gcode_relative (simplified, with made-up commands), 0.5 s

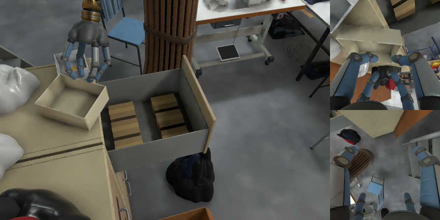R 535 -456 1662, 7 4 -100, -28 -96 -6, 195, tips 0 -110 179, 109 0 179, 0 109 179, -109 0 179. L 863 199 1465, 58 14 -80, -74 50 -45, 58, tips 0 39 179, 39 0 179, 0 -39 179, -39 0 178. Camera 1273 740 2091, -53 -29 -80, -50 87 2

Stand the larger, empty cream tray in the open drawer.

T1 G91 G1 X0.5 Y1.3 Z0.2
T2 G91 G1 X51.3 Y55.8 Z-16.6 A2.6 B-2.0 C-4.7 S58.2
